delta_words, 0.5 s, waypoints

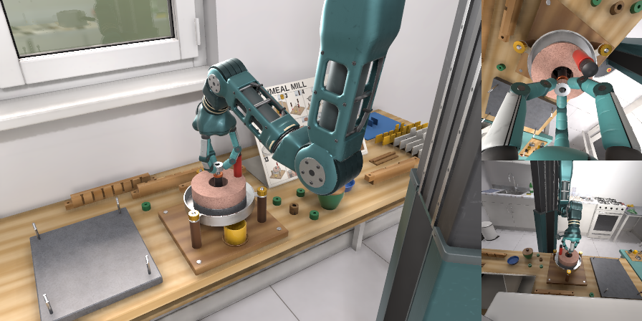R -66 459 788, 0 100 0, 53 0 -85, 21, tips 0 -18 152, 17 10 152, -17 10 152. Base. Camera 633, -1 50 87, 100 2 0

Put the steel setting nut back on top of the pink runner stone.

R down 7 cw 6 close 15t500515493i481489489m519489489 B500500500
